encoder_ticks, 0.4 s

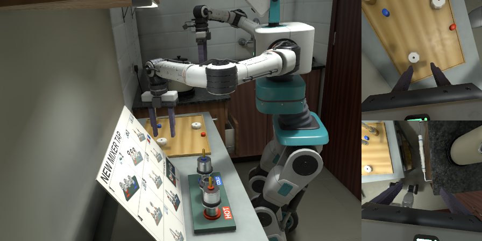R joints 120 53 -97 109 -67 100 -123, 400 -241 1070, 0 0 -100, 0 -100 0, 128. L joints 90 53 -89 93 90 -91 -53, 493 302 910, -1 0 -100, -100 5 1, 60. Torso joints 344. Base. Camera 188 1274 1367, 22 -90 -37, -98 -20 -9
3415,2653,946,3294,1284,3190,652,128,3068,2652,1031,3103,3073,1014,1442,60,344,0,0,2048

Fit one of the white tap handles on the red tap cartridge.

3418,2652,948,3290,1288,3194,652,128,3069,2573,1001,3041,3069,1050,1429,60,341,0,0,2048
